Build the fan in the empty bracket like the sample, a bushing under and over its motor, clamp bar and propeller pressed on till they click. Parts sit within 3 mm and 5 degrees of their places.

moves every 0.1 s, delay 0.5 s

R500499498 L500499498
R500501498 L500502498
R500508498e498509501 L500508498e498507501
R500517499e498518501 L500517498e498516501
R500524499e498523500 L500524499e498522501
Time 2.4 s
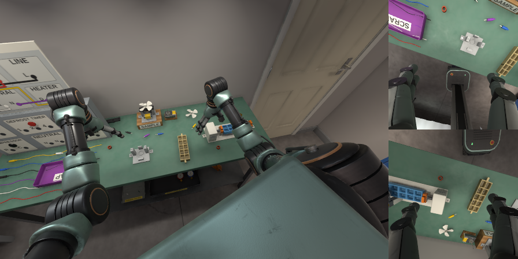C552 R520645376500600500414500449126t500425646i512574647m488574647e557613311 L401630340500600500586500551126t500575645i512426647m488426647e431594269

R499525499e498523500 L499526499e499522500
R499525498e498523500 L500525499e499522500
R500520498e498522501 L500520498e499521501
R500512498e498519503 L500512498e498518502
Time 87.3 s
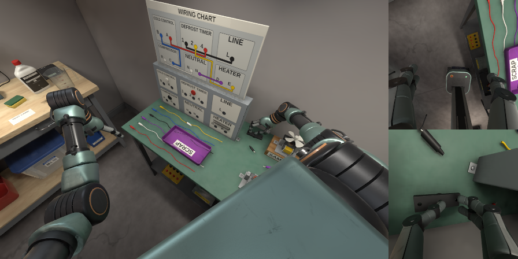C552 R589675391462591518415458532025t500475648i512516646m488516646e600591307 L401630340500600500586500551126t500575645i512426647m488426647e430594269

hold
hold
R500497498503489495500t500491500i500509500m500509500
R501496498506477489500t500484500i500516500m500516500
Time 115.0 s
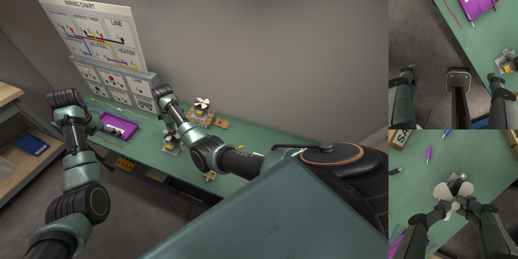C552 R467653373503600494537493407005t500490644i512513646m488512646e511602311 L401630340500600500586500551126t500575645i512426647m488426647e432594269

hold
hold
hold
hold
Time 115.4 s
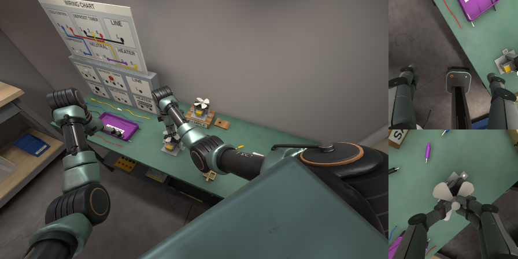C552 R467656373503600494537493407005t500490644i512513646m488512646e511602311 L401630340500600500586500551126t500575645i512426647m488426647e432594269

R502499499
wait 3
R501500499
hold
R501502498t500520490
R501505498
R501507498
R501507499
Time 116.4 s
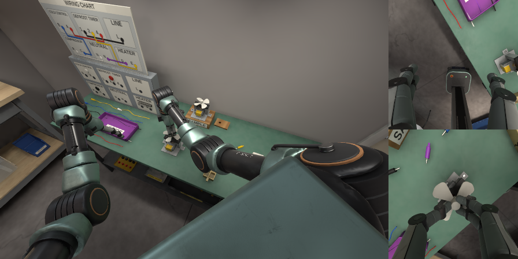C552 R467656373503600494537493407005t500490644i512513646m488512646e511602311 L401630340500600500586500551126t500575645i512426647m488426647e432594269

R501507499
R501506499
hold
hold
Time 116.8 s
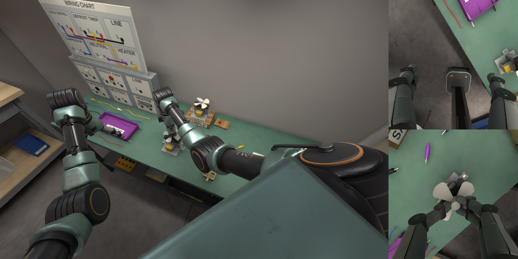C552 R467658373503600494537494407006t500490644i512513646m488511646e511603310 L401630340500600500586500551126t500575645i512426647m488426647e432594269

hold
R502506498
R502511498
R503515497
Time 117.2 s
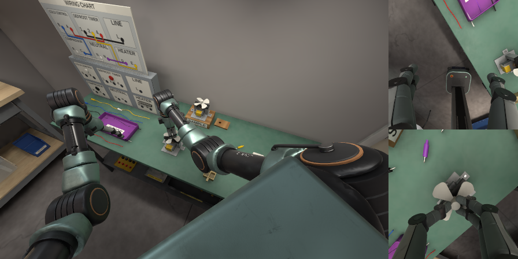C552 R467660373503600494537494407005t500490644i512513646m488511646e511603311 L401630340500600500586500551126t500575645i512426647m488426647e432594269

R503518496499500499500t500522487i500482492
R503520496t500523487i500481492m500482492
R504520496t500525486i500480491
R504520496t500528483i500477489m500478489
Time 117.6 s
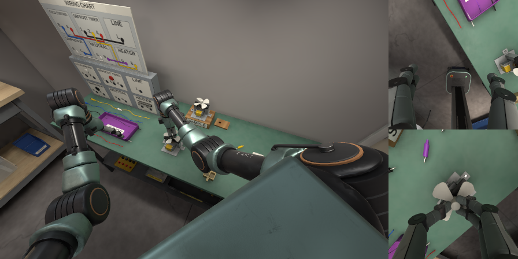C552 R467661374503600495537494407005t500490644i512513646m488511645e511603311 L401630340500600500586500551126t500575645i512426647m488426647e431594270

R505519495t500530481i500474488m500476488
R504513496t500531480m500475488
R503506497t500532479i500472487m500474487
R503500497
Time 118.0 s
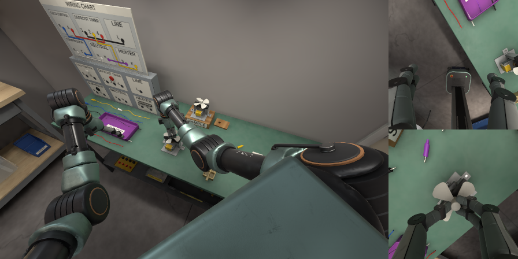C552 R467661375503600496537495407005t500490643i512513645m488511645e510602313 L401630341500600500586500551126t500575645i512426647m488426647e431594271

R503495497
R502495498
R502495498t500530480i500474487m500475487
Rt500529481m500476487
Rt500528483i500475488m500477488
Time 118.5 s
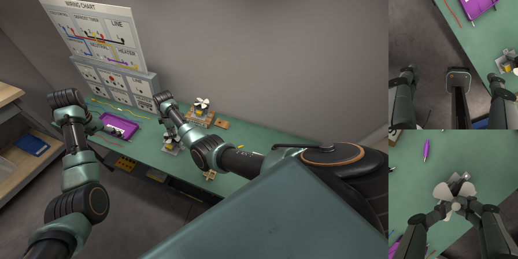C552 R467661374503600494537494407004t500491643i512513645m488511645e511602312 L401631340500600500586500551126t500575645i512426647m488426647e431594270

hold
Rt500527484i500476489m500478489
Rt500521489i500482492m500483492
Rt500508497i500494498m500494498
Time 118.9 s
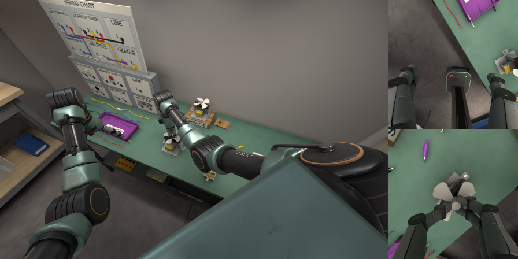C552 R468660373504600494537493407004t500491643i512513646m488511646e511602310 L402630340500600500586500551126t500575645i512426647m488426647e432594269

Rt500499500i500501500m500501500
Rt500498500i500502500m500502500
Rt500498499i500503499m500503499
Rt500497499i500503499m500503499
Rt500492501i500507500m500507500
Rt500492501i500505500m500508500
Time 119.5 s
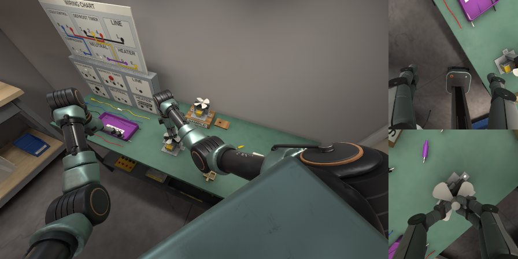C552 R468660373504600494537493407007t500489644i512514647m488512646e511603310 L402630340500600500586500551126t500575645i512426647m488426647e432594269

Rt500493501
Ri500501500m500502500
R500498498m500500501
R500491498
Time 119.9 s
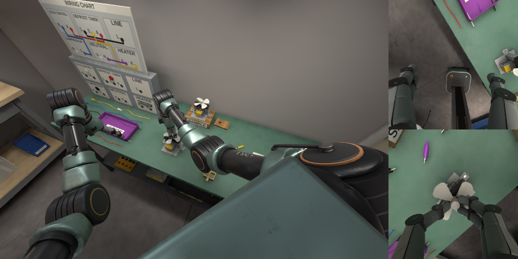C552 R468660373504600494537493407017t500484644i512518646m488517646e511602311 L401630340500600500586500551126t500575645i512426647m488426647e432594269

R500484498t500494500i500505500m500504500
R500480499t500489500i500511500m500511500
R501479499m500510500
R501483499t500494500
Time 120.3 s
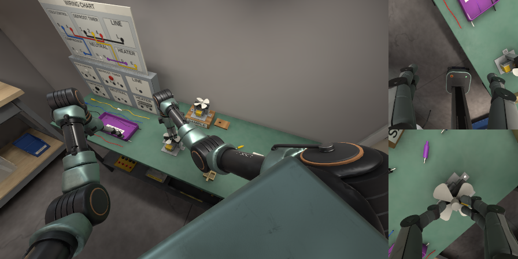C552 R468660373504600494537493407027t500478645i512521646m488522646e511602311 L401631340500600500586500551126t500575645i512426647m488426647e432594269

R500488499i500503500
R500493498
hold
hold
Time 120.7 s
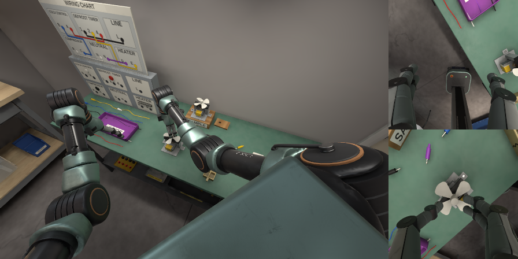C552 R468653373504600494537493407045t500468645i512530646m488530647e510602311 L401630340500600500586500551126t500575645i512426647m488426647e432594269

hold
R513498504501505500500
R526496509502510500500
R538494513503514501500
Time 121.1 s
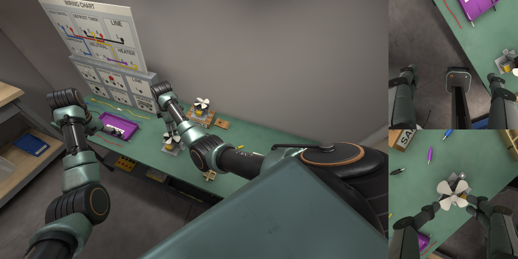C552 R468650373504600494537493407049t500466645i512533646m488533647e510602311 L401630340500600500586500551126t500575645i512426647m488426647e432594269

R542493515503516501500
R541494514502516501500
R537494513502514501500
R531495511502512500500
R524496508502509500500
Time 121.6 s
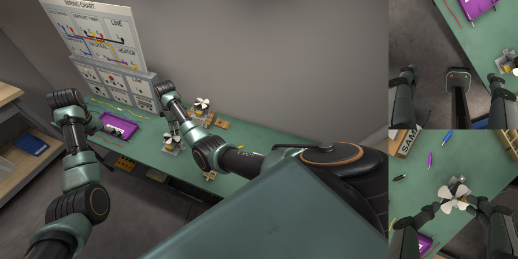C552 R474649376503600496529495404049t500466645i512533646m488533647e517605312 L402631340500600500586500551126t500575645i512426647m488426647e432594269

R517497505501507500500
R513497503501505500500
R507497501
hold
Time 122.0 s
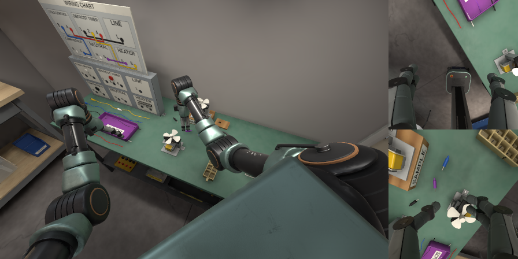C552 R490647382501600499507499400049t500466645i512533646m488533647e528607315 L401630340500600500586500551126t500575645i512426647m488426647e431594269

R500499499
hold
hold
hold
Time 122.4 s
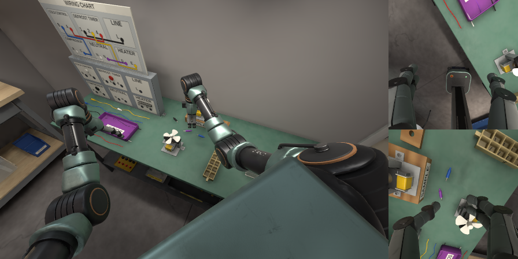C552 R497646385501600500498500400049t500466645i512533646m488533647e532608316 L401630340500600500586500551126t500575645i512426647m488426647e431594269

hold
hold
hold
hold
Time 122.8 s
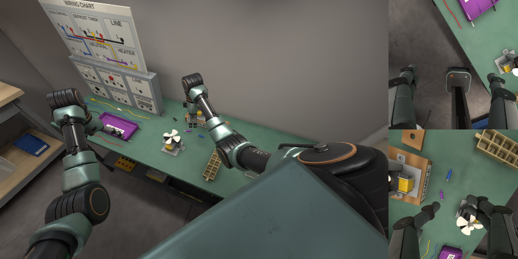C552 R497646385501600500498500400049t500466645i512533646m488533647e532608316 L401630340500600500586500551126t500575645i512426647m488426647e431594269

hold
hold
hold
hold
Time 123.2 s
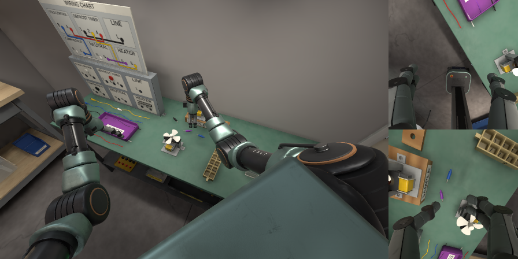C552 R497646385501600500498500400049t500466645i512533646m488533647e532608316 L401630340500600500586500551126t500575645i512426647m488426647e431594269

done
